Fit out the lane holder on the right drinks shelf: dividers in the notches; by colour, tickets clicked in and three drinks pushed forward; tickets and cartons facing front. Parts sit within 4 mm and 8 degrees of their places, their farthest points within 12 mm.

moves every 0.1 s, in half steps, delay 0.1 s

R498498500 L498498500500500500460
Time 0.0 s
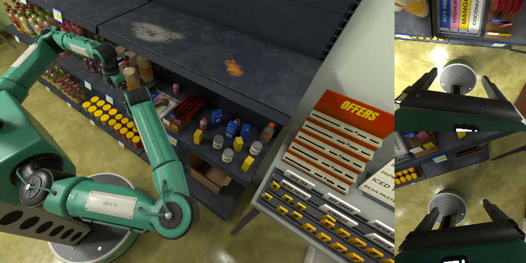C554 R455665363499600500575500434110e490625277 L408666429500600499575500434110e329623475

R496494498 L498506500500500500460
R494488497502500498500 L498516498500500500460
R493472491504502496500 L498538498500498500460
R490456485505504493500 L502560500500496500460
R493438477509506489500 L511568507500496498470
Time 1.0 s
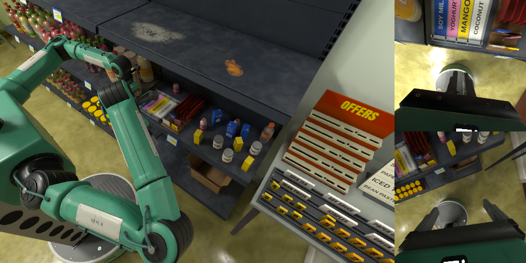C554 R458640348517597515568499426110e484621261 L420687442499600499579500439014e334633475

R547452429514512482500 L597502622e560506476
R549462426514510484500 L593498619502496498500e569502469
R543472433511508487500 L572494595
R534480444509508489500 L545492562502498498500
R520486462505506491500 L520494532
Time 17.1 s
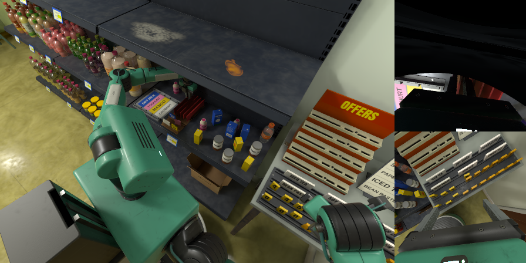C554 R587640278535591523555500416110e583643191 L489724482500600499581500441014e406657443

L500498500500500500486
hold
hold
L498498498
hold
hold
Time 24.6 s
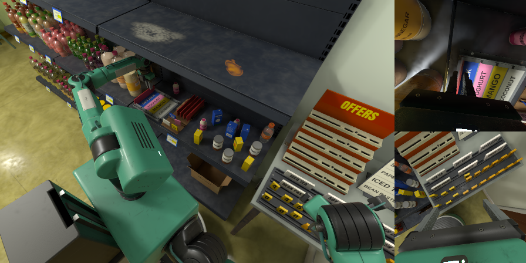C554 R587640278535591523555500416110e583643191 L423716501502600501581499441014e364654428

L536482480
L555492468e515494510
L578498456e524494518
L595498446e535496522
L604498441498500502500
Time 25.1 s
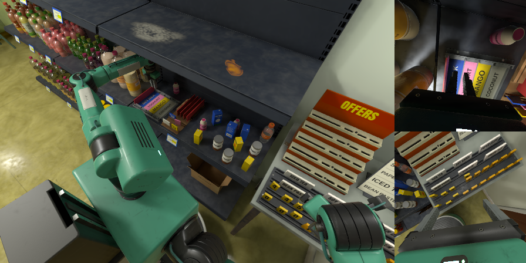C554 R587640278535591522555500416110e583643191 L437713493502600501581499441014e369653431

L608496438
L610498438
L608498438
L606498440498500500500e567496527
L601498443
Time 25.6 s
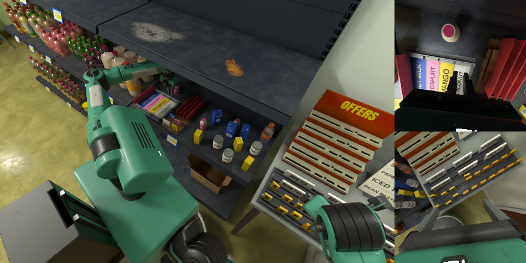C554 R587640278535591523555500416110e583643191 L470713476500600500581500442014e385653438

L585496453
L566498461
L542498475
L521500486
L507500493
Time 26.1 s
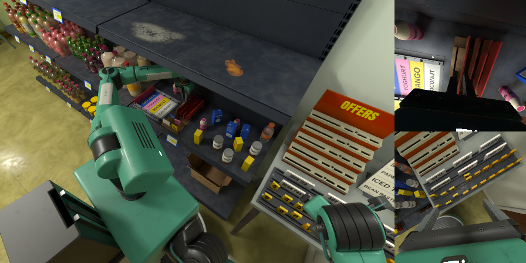C554 R587640278535591523555500416110e583643191 L486713467500600500581500441014e397653441

L502498498
hold
hold
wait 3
L496500500
hold
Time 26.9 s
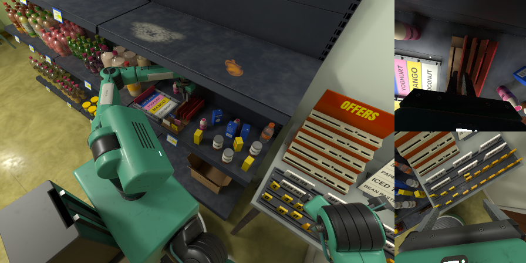C554 R587640278535591523555500416110e583643191 L486713467501600500581499441014e397653441

hold
hold
L500506498
L500518498498500502500
L498534498
L498544498500500500500
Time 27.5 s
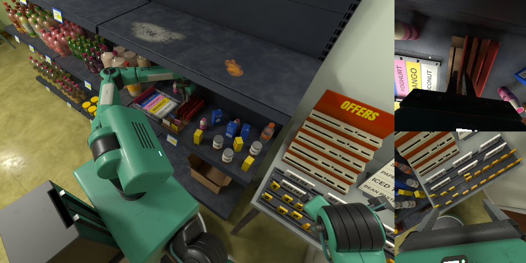C554 R587640278535591523555500416110e583643191 L486716467500600499581500441014e398655442

L498538498
L500522498
L500508500
hold
hold
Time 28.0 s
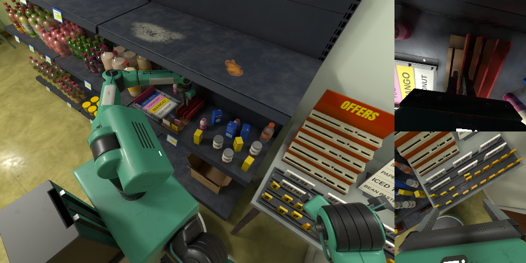C554 R587640278535591523555500416110e583643191 L486723467500600499581500441014e398657442

L498498498500500500486
hold
hold
hold
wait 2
L500490500
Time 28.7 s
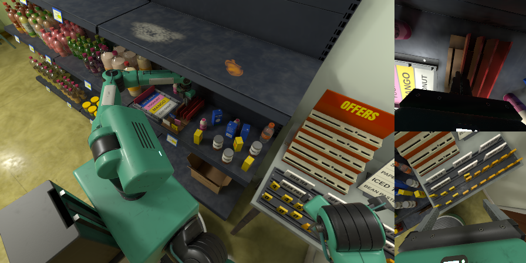C554 R587640278535591523555500416110e583643191 L486723467500600499581500441003e398657442

L500478500e504488502
L498462498e498482500
L496456498
L486466501
L473484507
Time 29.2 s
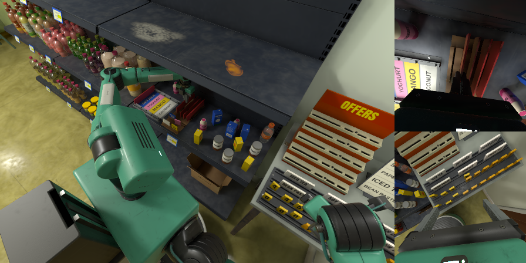C554 R587640278535591523555500416110e583643191 L484715467500600499581500441003e396654441

L449494513
L425498518
L402498522
L386498526
L378498529
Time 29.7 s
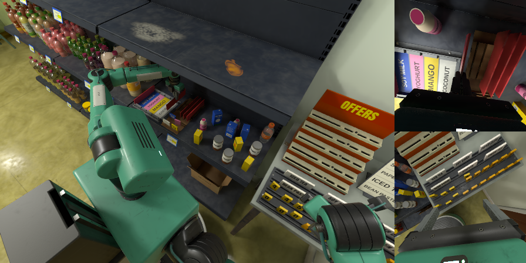C554 R587640278535591523555500416110e583643191 L460714473500600499581499441003e379654436

L378500529
L380500529
L386498528
L404498522
L425500518
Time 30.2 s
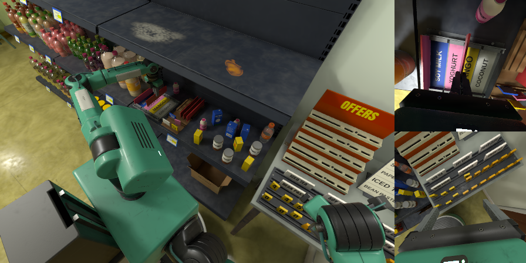C554 R586640278535591523555500416110e583643191 L431715480500600499581499441003e360653424

L451504511
L473508507
L490506501
hold
hold
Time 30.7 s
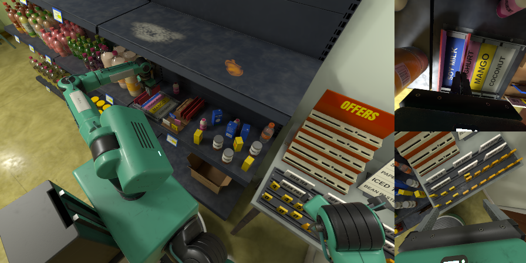C554 R587640278535591523555500416110e583643191 L426716482500600499581500441003e356653422

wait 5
L500502498498500500500
L502506498
L502508498496500502500
L500508498496500502500
L500512500496500502500
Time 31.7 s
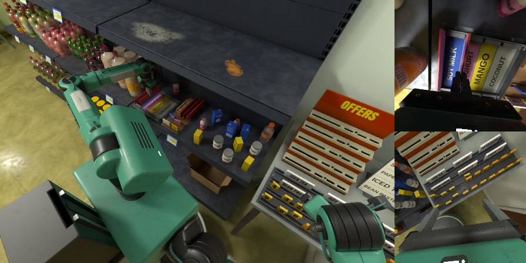C554 R587640278535591523555500416110e583643191 L426718481499600497581499441003e358653423

L500514500496500502500
L502510500
L502508500500500500500
L500510500502500498500
L500516498504500498500
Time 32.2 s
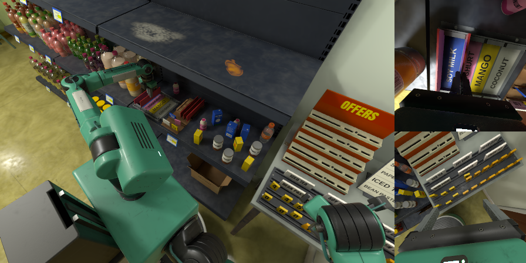C554 R587640278535591523555500416110e583643191 L426721482499600497581499442003e358654423

L500524498504500498500
L500526498504500498500
L500518498
L500516498
hold
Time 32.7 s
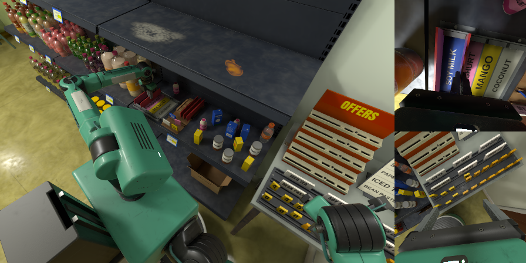C554 R587640278535591523555500416110e583643191 L426723482499600499581500442003e357654423

hold
L500508498
L500500498500500498511
hold
hold
hold
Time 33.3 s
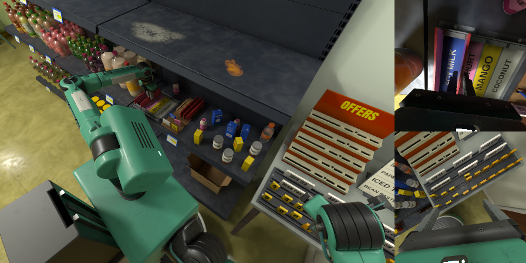C554 R587640278535591522555500416110e583643191 L426724482500600499581499442014e357654422

L500494498
L500486500
L500474500
L500458498
L502448496
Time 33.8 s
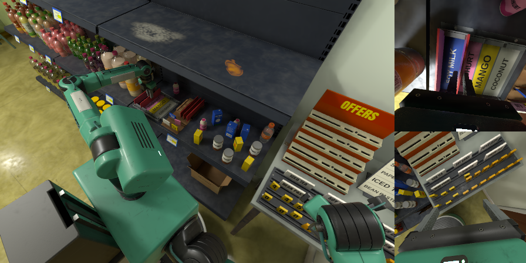C554 R587640278535591523555500416110e583643191 L426717482500600499581499442014e356653422

L515458492
L533478488
Re498500500 L561492484e533496525
L584496475
L605496469
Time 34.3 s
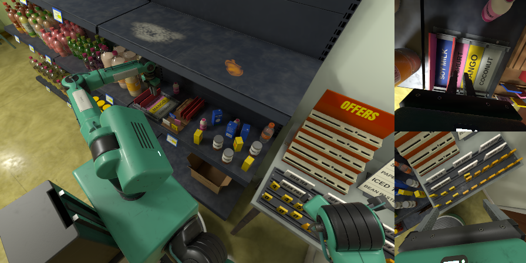C554 R587640278535591523555500416110e583643191 L439713478500600499581499442014e362652427

L617500461
L625498461
L625498463
L623498463e593500538
L617498463e598496534
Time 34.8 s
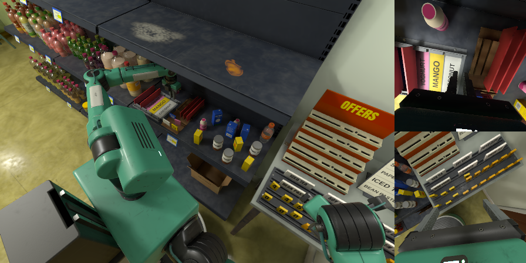C554 R587640278535591522555500416110e583643191 L475713468500600499581500442014e385653438

L601496469
L580498473
L550498483
L527498491
L510498497
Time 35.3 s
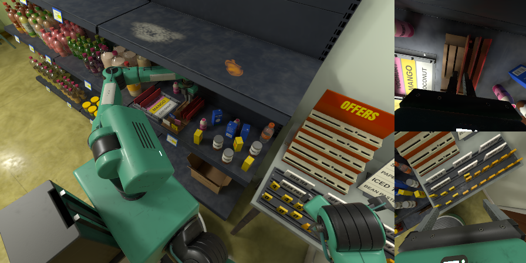C554 R587640278535591523555500416110e583643191 L491713463500600499581500442014e401653442

hold
hold
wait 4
L498508500
L498520498
L498538498500502500500
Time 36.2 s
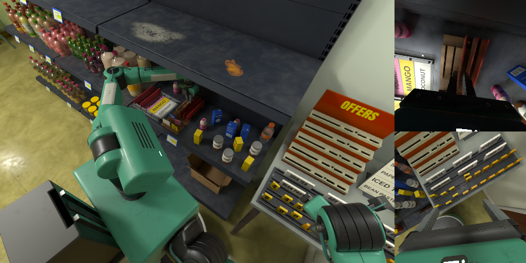C554 R587640278535591523555500416110e583643191 L491715463500600499581499442014e401654442

L500550498
L500544500
L498528500
L498512498
hold
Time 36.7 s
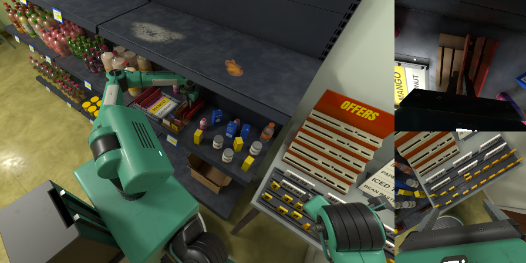C554 R587640278535591523555500416110e583643191 L491724463500600499581499441014e402658442

hold
L500498498500500500486
hold
hold
L498498500
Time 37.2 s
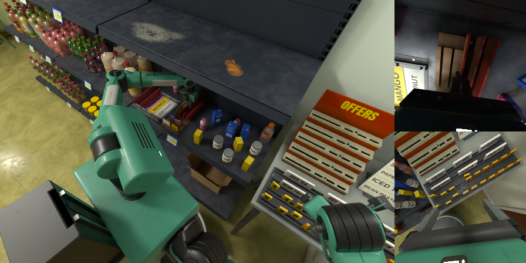C554 R587640278535591523555500416110e583643191 L491725463500600499581499441003e402658442

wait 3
L500488498
L500476498
L498464500e498482500
L496458500
L491466507
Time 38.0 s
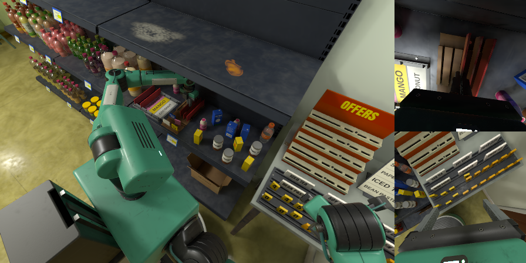C554 R587640278535591523555500416110e583642191 L491718463500600499581499441003e401655442

L481482514
L461494528
L440498537
L413500537
L395500531
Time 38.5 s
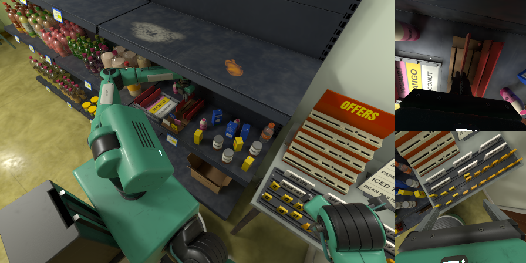C554 R587640278535591523555500416110e583643191 L481716470500600499581499441003e391654440

L384498520
L380498511
L382498505
L388498502
L406498502
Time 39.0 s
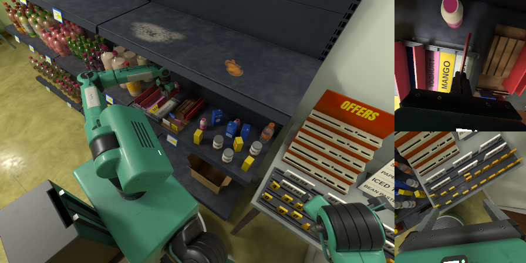C554 R587640278535591523555500416110e583643191 L450716474500600499581499441003e366654429

L426500504500498500500
L452504505
L474508503
L490506501
hold
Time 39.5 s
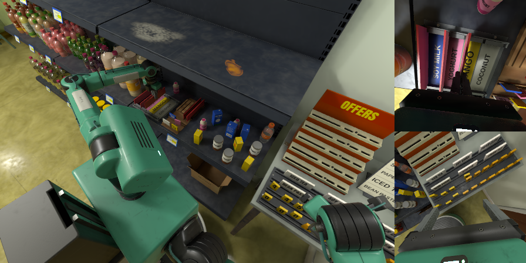C554 R587640278535591523555500416110e583643191 L435717475500600499581499442003e359653424

hold
hold
L500498498
hold
L502498498
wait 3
L500502498498500502500
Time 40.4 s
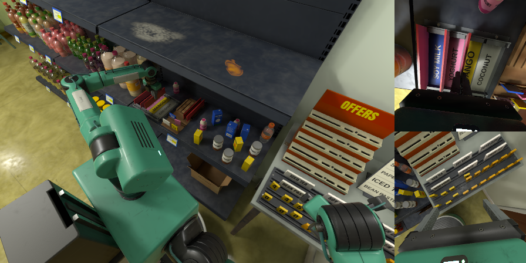C554 R587640278535591523555500416110e583643191 L435717475500600499581499442003e359653424

L500506498496500502500
L500508498496500502500
L498508498496500504500
L498512498496500504500
L500514498496500502500
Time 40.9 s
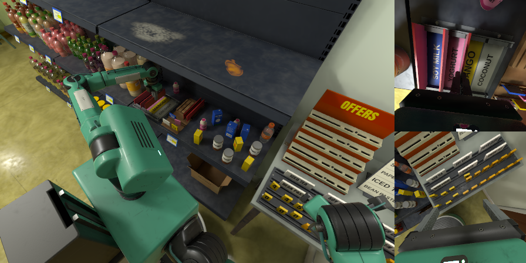C554 R587640278535591523555500416110e583643191 L435720475497600496581500442003e361654425

L500512500
L500508502
L500512500502502498500
L500516498506500497500
L498522498504500498500
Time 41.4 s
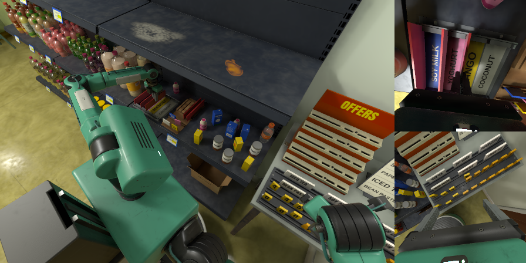C554 R587640278535591523555500416110e583643191 L435723475499600499581500442003e360654425

L498526498502500498500
L500522498
hold
hold
L500506498
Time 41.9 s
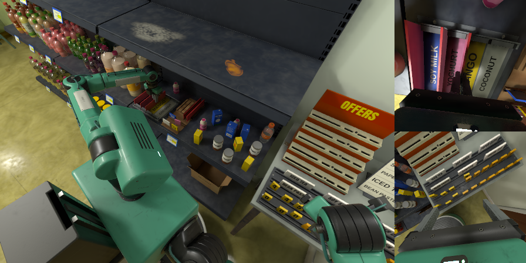C554 R587640278535591523555500416110e583642191 L435725475499600500581500442003e360654425

L500500498498500500511
hold
hold
hold
L498494498
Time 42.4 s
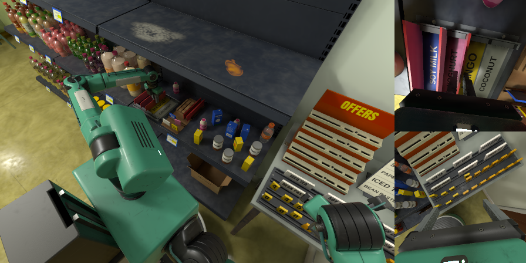C554 R587640278535591523555500416110e583643191 L435725475499600499581500442014e360654425

L498486498
L500474498
L500456498
L500444498
L508452497
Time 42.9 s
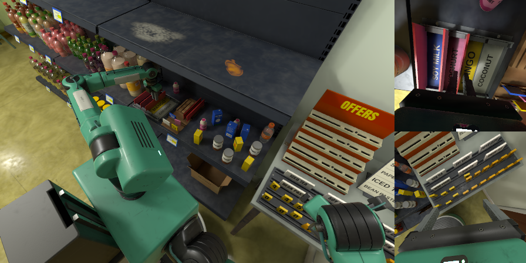C554 R587640278535591523555500416110e583643191 L435716475499600499581500442014e359653424

L521472494
L547486487
Re498500500 L568494481e541498528
L594498474e560496538
L613496470502500498500
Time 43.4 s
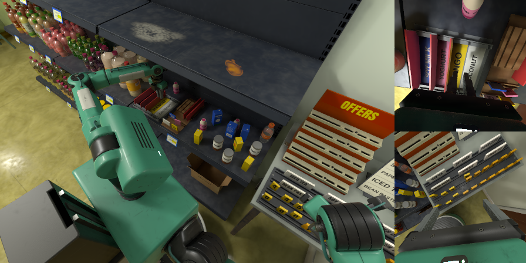C554 R587640278535591523555500416110e583642191 L450713471499600499581500442014e368653430

L623500465
L623500465
L621498467
L617498467e602498531
L602498471
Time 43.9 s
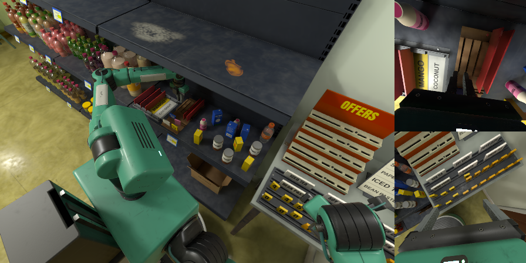C554 R587640278535591522555500416110e583642191 L486713462500600499581500442014e394654441

L578496478
L549498485
L525498491
L510498497
hold
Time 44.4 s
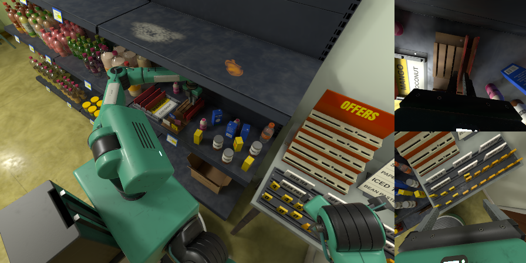C554 R587640278535591523555500416110e583643191 L496713459500600499581499442014e405654443

hold
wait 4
L496500500
hold
hold
hold
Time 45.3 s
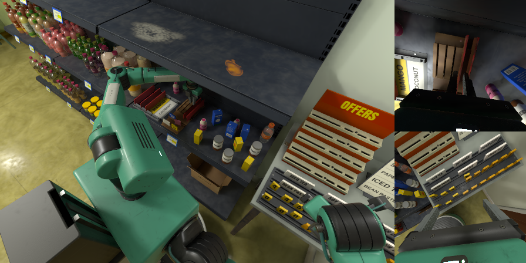C554 R587640278535591523555500416110e583643191 L496713460500600499581499442014e405654443

L500506498
L500518498
L500538498
L498550500
L498544500
L498526500
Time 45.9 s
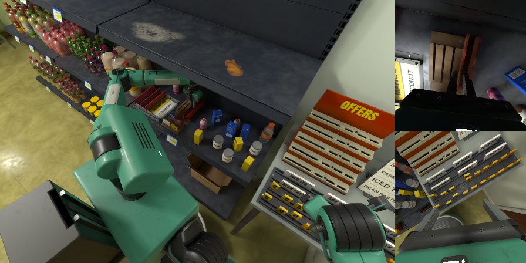C554 R587640278535591523555500416110e583643191 L496722460500600499581499442014e406658443

L500510498
hold
hold
L498498500500502500486
hold
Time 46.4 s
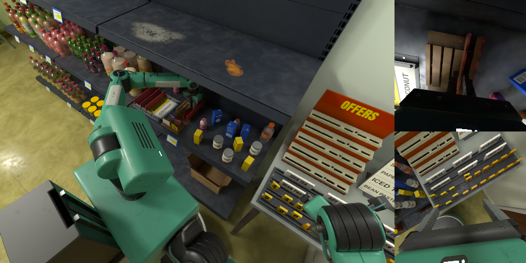C554 R587640278535591523555500416110e583643191 L496724460500600499581499441003e406658443

hold
hold
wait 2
L498490498e506492501
Re505502508 L498480498e506486499
L498464498
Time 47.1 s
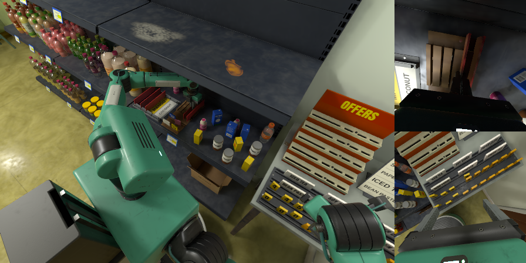C554 R587640278535591523555500416110e583643191 L496722459500600499581499441003e406657443

L498458500
L493464507
L483480514
L467492528
L448496540
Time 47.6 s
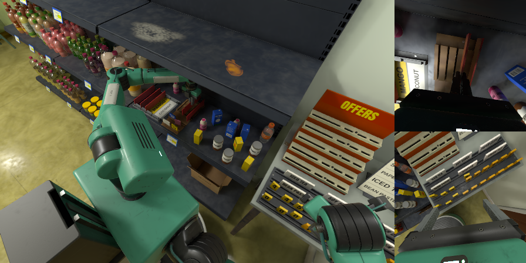C554 R587640278535591523555500416110e583643191 L493716463500600499581499441003e402655443

L424498546
L406500546
L391500536e419492478
L385498520
L386496502
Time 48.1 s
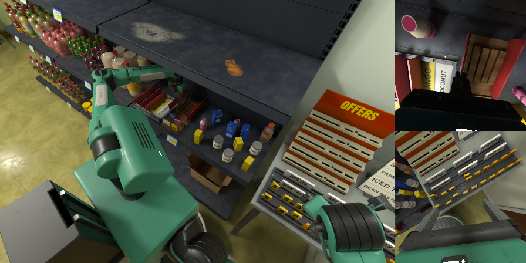C554 R587640278535591523555500416110e583643191 L467716473500600499581499441003e382654437

L394498485500498502500
L413498477
L433500477
L458506482500500500500
L479510488
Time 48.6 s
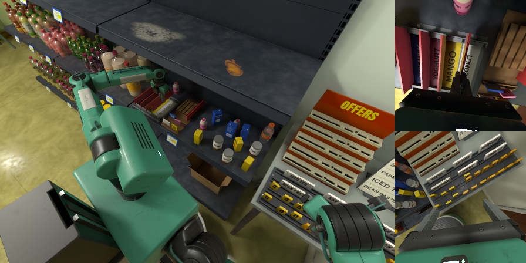C554 R587640278535591523555500416110e583643191 L446716468500600499581500442003e364653427

L491506495
hold
hold
L500498498
hold
hold
hold
L500498498
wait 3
L500506498496500502500
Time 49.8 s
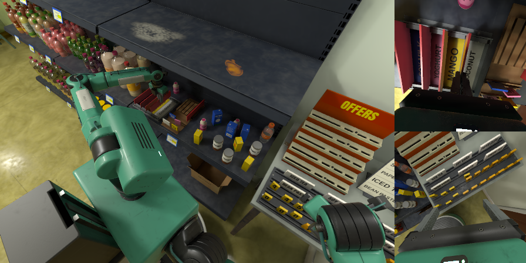C554 R587640278535591523555500416110e583643191 L445717467500600499581500442003e363654427

L500514498492500505500
L500518500494502505500
L500516500496500502500
L500510500
L500506500500500500500
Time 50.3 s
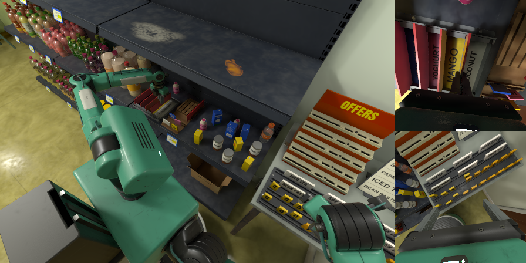C554 R587640278535591523555500416110e583643191 L446721468497600495581499442003e365654428

L500512500502502498500
L500518498504502498500
L498522498504500498500
L498526498502500498500
L498522498
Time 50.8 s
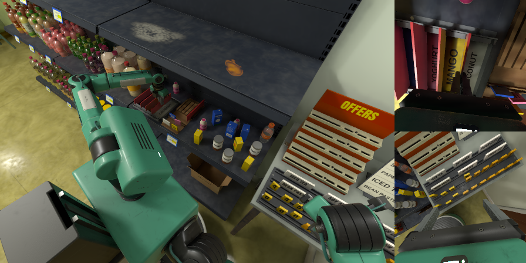C554 R587640278535591523555500416110e584643191 L445724468500600499581500441003e364655427

hold
hold
L500506498
L500500498500500500511
hold
L500498498
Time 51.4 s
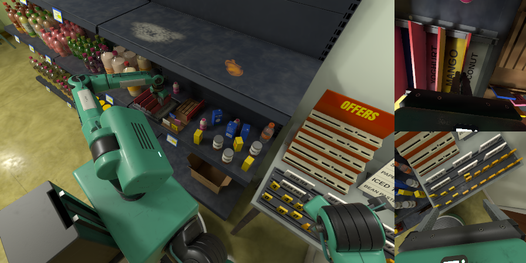C554 R587640278535591522555500416110e584643191 L445725468500600499581500441014e364655427

hold
L500494498
L498488500
L498478500
L500458498
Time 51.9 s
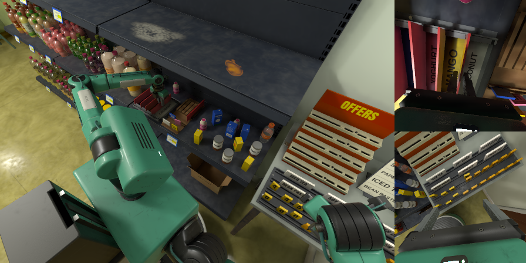C554 R587640278535591523555500416110e583643191 L445722468500600499581500441014e364655427

L502446498
L506454497
L513468495
L535484490
L559494486e545496529
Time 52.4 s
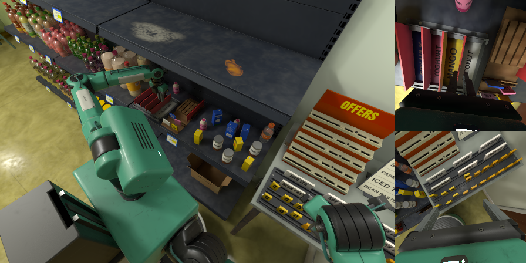C554 R587640278535591523555500416110e583643191 L448713467500600499581500441014e366654429

L584498481e566494537
L604498475
L614500472
L618498471
L618498471
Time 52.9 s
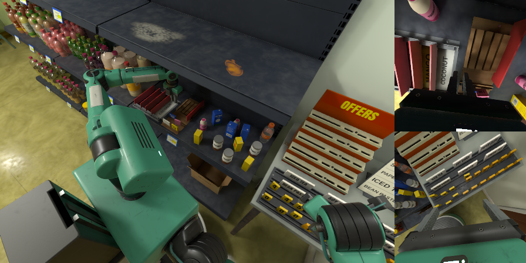C554 R587640278535591523555500416110e583643191 L477713461499600499581500441014e388654439

L612498472e601500525
L592498478e586498517
L573496482e570498511
L547498487
L525498493
